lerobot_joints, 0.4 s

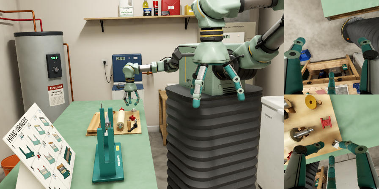R joints 117 116 -118 92 -134 104 -75, 171 -683 74, 0 0 -100, -93 -36 0, 45, tips 0 -31 146, 27 15 146, -27 16 147. L joints 4 125 6 118 -84 99 -94, 317 410 368, 0 0 -100, 0 -100 0, 142, tips 0 82 147, 71 -41 147, -71 -41 147. Torso joints 445. Base. Camera 747 994 539, -36 -91 -22, -93 37 -3
{"right_j1.pos": 116.6, "right_j2.pos": 116.4, "right_j3.pos": -118.2, "right_j4.pos": 91.8, "right_j5.pos": -134.3, "right_j6.pos": 104.5, "right_j7.pos": -75.1, "right_grip.pos": 32, "right_thumb_x.pos": 0.0, "right_thumb_y.pos": -30.8, "right_thumb_z.pos": 146.4, "right_index_x.pos": 26.6, "right_index_y.pos": 15.2, "right_index_z.pos": 146.4, "right_middle_x.pos": -26.6, "right_middle_y.pos": 15.5, "right_middle_z.pos": 146.5, "left_j1.pos": 3.8, "left_j2.pos": 125.1, "left_j3.pos": 6.3, "left_j4.pos": 118.2, "left_j5.pos": -84.4, "left_j6.pos": 98.9, "left_j7.pos": -93.8, "left_grip.pos": 100, "left_thumb_x.pos": 0.0, "left_thumb_y.pos": 82.0, "left_thumb_z.pos": 146.6, "left_index_x.pos": 71.1, "left_index_y.pos": -41.0, "left_index_z.pos": 146.5, "left_middle_x.pos": -71.1, "left_middle_y.pos": -41.0, "left_middle_z.pos": 146.5, "t1.pos": 444.7, "forward.pos": 0.0, "left.pos": 0.0, "turn_left.pos": 0.0}

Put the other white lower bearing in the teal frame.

{"right_j1.pos": 118.6, "right_j2.pos": 116.6, "right_j3.pos": -122.3, "right_j4.pos": 91.1, "right_j5.pos": -133.8, "right_j6.pos": 101.4, "right_j7.pos": -73.6, "right_grip.pos": 32, "right_thumb_x.pos": 0.0, "right_thumb_y.pos": -30.0, "right_thumb_z.pos": 146.4, "right_index_x.pos": 26.7, "right_index_y.pos": 15.1, "right_index_z.pos": 146.4, "right_middle_x.pos": -26.7, "right_middle_y.pos": 15.5, "right_middle_z.pos": 146.5, "left_j1.pos": 3.8, "left_j2.pos": 125.1, "left_j3.pos": 6.3, "left_j4.pos": 118.2, "left_j5.pos": -84.4, "left_j6.pos": 98.9, "left_j7.pos": -93.8, "left_grip.pos": 100, "left_thumb_x.pos": 0.0, "left_thumb_y.pos": 82.0, "left_thumb_z.pos": 146.6, "left_index_x.pos": 71.1, "left_index_y.pos": -41.0, "left_index_z.pos": 146.5, "left_middle_x.pos": -71.1, "left_middle_y.pos": -41.0, "left_middle_z.pos": 146.5, "t1.pos": 444.7, "forward.pos": 0.1, "left.pos": 0.1, "turn_left.pos": 0.0}
